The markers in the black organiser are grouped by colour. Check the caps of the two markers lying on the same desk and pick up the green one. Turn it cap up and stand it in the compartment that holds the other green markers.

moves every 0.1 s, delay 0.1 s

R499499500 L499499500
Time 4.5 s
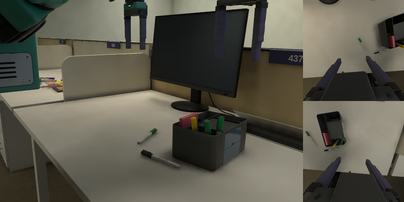C514 R545515398500600500558500419080e504467336 L487515492500600500558500419080e413466488

R500499495 L502506499500497500500
R500499487 L506517498500493500489
R502499479 L511529497500490500500
R503499474 L514539496499487501477
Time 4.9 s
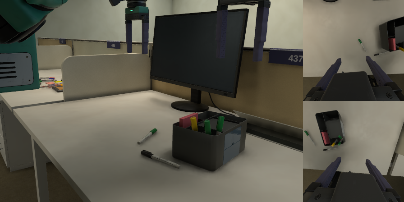C514 R546515394500600500558500419080e504468334 L489520492500600500564500423075e414468488

R503500473 L515545496499485501500
R503500474 L514547496499486501489e518517496
R502499476 L512548497499487500500e517517496
R501499478 L512548497499488500494e516521495
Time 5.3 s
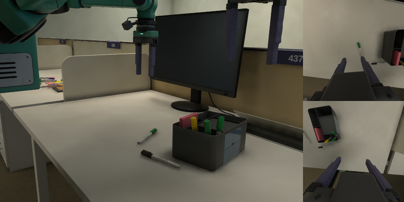C514 R548515383500600500558500419080e502471326 L496540490497600498578501438046e421474487

R500499485 L511548497499489500500e519522493
R499499494 L510549498499490500500
R499499499 L509545498499491500500
L508541498499492500500
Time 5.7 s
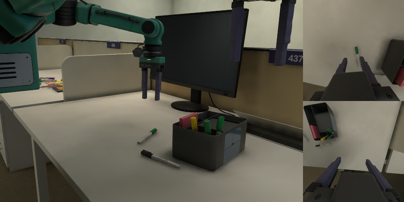C514 R548515378500600500558500419080e501473323 L501561489497600495587501451040e429484484

L506532499499493499500
L504522499500495499500
L501512499
L499505500
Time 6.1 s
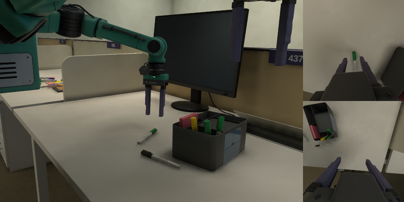C514 R548515378500600500558500419080e501473323 L504574488497600494591500459040e434492481

L499500500
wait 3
R498499500
R497498500 L497498500
hold
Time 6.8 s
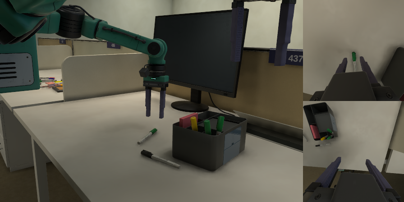C514 R548515378500600500558500419080e501473323 L504575488497600494591500459040e434493481

hold
hold
L499501500499499500497
L499509500
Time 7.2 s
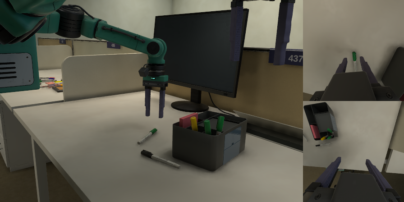C514 R548515378500600500558500419080e501473323 L504574488497600494591500459040e434493481

L499519500500500500494
L499527500500500500500
L499529500e510516488
L499521500
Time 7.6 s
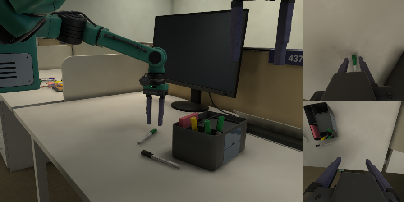C514 R548515378500600500558500419080e501473323 L504584488497600493591500460033e436498479

L499510500
hold
hold
L499499500
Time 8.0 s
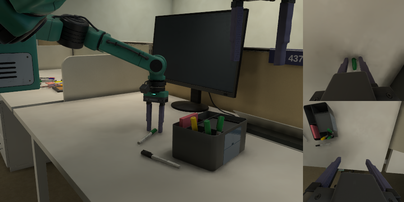C514 R548515378500600500558500419080e501473323 L504588488497600493591500460033e437501476

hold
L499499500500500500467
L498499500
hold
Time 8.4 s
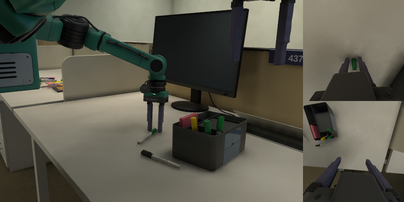C514 R548515378500600500558500419080e501473323 L504588489497600493591500460028e438501476

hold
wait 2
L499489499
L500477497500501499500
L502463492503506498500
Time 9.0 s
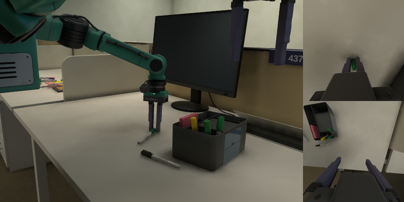C514 R548515378500600500558500419080e501473323 L504587488497600493591500460016e437500477

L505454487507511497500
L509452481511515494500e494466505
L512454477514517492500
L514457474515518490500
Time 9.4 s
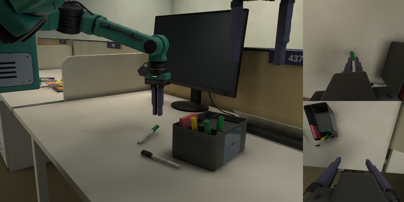C514 R548515378500600500558500419080e501473323 L507569483503600504585500447000e433487481

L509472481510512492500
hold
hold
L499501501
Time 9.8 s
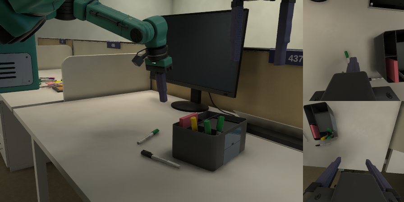C514 R548515377500600500558500419080e501473323 L511557476515597518574501433000e432479481

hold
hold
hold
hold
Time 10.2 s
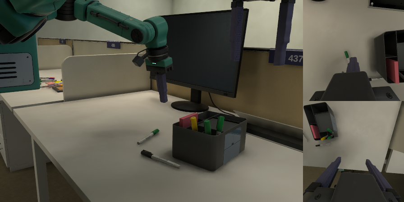C514 R548515378500600500558500419080e501473323 L512557476514597517574501433000e432479481

hold
L493503510496497501526
L487506520491493503500
L485512524485489505500
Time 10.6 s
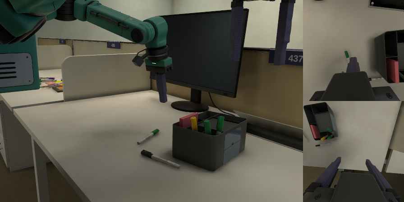C514 R548515378500600500558500419080e501473323 L511558477513598515575500434000e431480482

L485518522482487505500
L489527515485488505500
L495534508490492504500
L499539502495496502500
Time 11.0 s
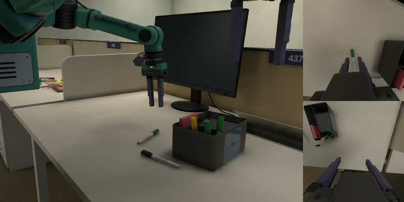C514 R548515378500600500558500419080e501473323 L505566486506600494586492449026e429487485

L501539500e512521489
L501533499
L501526499
L500517499
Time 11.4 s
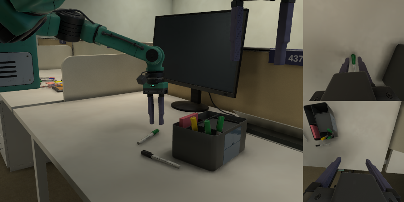C514 R548515378500600500558500419080e501473322 L506581487504599489588492453026e434497481

L500509500
L499504500
L499501499500500499474
hold
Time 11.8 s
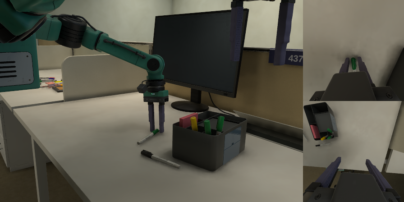C514 R548515378500600500558500419080e501473322 L506588487504599490588492453026e435500479

hold
hold
hold
hold
L499488499
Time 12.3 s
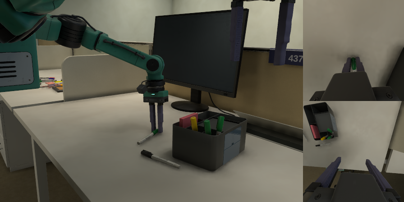C514 R548515378500600500558500419080e501473322 L506588486504599490588491453016e435500479

L500475497501501500500
L503461492504505498500
Re501499503 L506451486508511496500e494468507
L509448480513514493500e495464504
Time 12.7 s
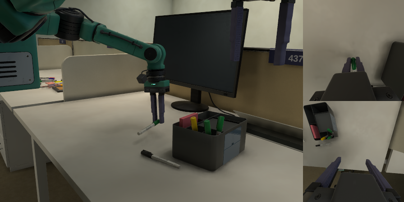C514 R548515378500600500558500419080e501473322 L507579485506600492586491450016e433495482

L512451475515515490500e495467501
L515454471516517487500e495471499
L517456468516518485500e497474496
L519458465516518483500
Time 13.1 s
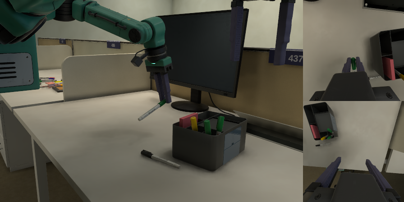C514 R548515378500600500558500419080e501473323 L514555473523596514568494427016e430480483

L520460463516519482500
L522461461515519480500
L523462458514520477500
L524464456512521475500e503496496
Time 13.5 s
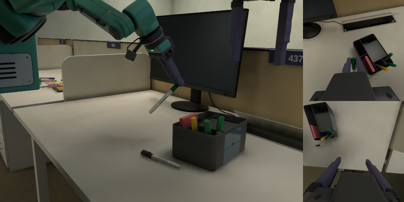C514 R548515378500600500558500419080e501473323 L523540459550583525547498412016e429471480

L525465455510522475500e505502497
L525468455508522474500e507512499
L525472453506522473500e510523500
L525476452503522472500e512532500
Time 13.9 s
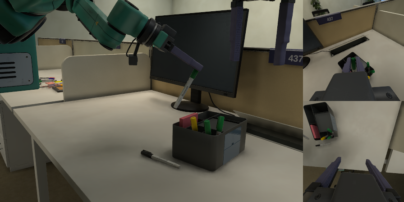C514 R548515378500600500558500419080e501473323 L534525439582555515517501402016e432472478

L524481453501522474500e513538498
L520494458501518483500e515535492
L516505466500512492500e515527488
L509511480500506497500e510519491
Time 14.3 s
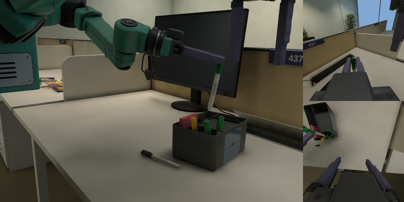C514 R548515378500600500558500419080e501473323 L545518417596523488486504401016e437484477

L503514493e505515496
L500510500e502509499
Le501503500
hold
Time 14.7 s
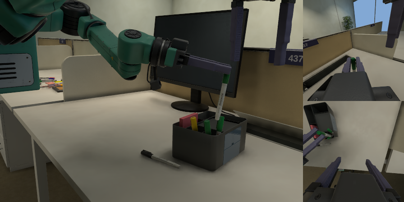C514 R548515378500600500558500419080e501473323 L547522413596522484483505402016e440490474

hold
hold
hold
L498504499
L497510498501501500500
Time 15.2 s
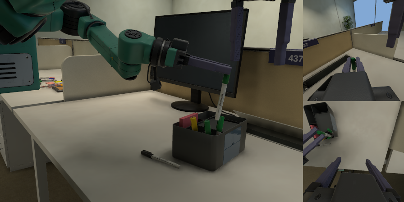C514 R548515378500600500558500419080e501473323 L547523413596522485483505402016e440490474

L496515499
L496518501501500499500e500512499
L496522502e499514499
L495526502e500517498
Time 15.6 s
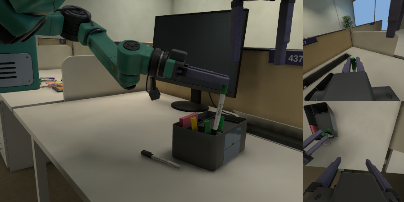C514 R548515378500600500558500419080e501473323 L546529413596522484483506402016e441495474

L494530503
L494532504
L495530504
L495527503e498514497
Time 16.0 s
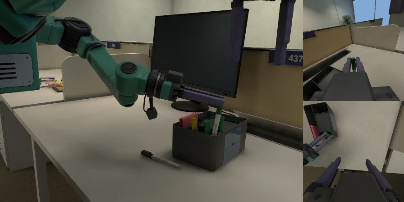C514 R548515378500600500558500419080e501473323 L544544414596522485483506402016e440503473

L496520501e499509497
L496513501
L497508501
L498505501
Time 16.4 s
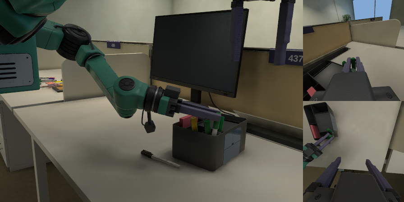C514 R548515378500600500558500419080e501473323 L543552415596522485483506402016e439509472

hold
L499499501
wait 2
L499499500500500500510
L499499500500500500507
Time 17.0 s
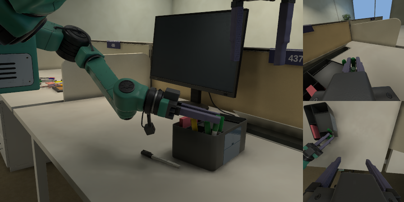C514 R548515378500600500558500419080e501473323 L543553415596522484483506402016e439510472

hold
hold
L498497500
L498490500
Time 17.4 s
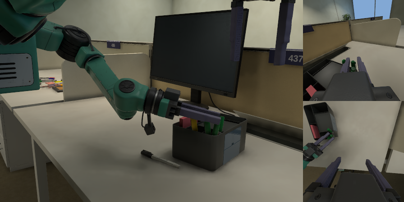C514 R548515378500600500558500419080e501473323 L543553415596522484483506402023e439510472

L497480500500500500505
L489470500e497480511
L481465501500500500522e494474515
L474468503
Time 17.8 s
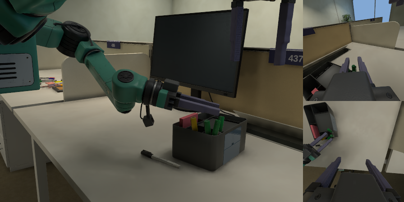C514 R548515378500600500558500419080e501473323 L541545415596522484483506402028e438505475

L470475504500500500508
L473482504
L479488503
L489494501
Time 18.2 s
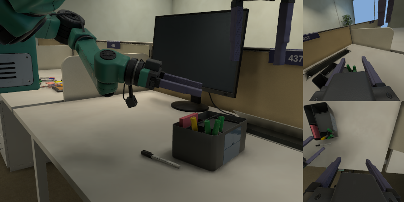C514 R548515378500600500558500419080e501473323 L530534416596523484483506402053e433497482

L496498500
hold
hold
hold
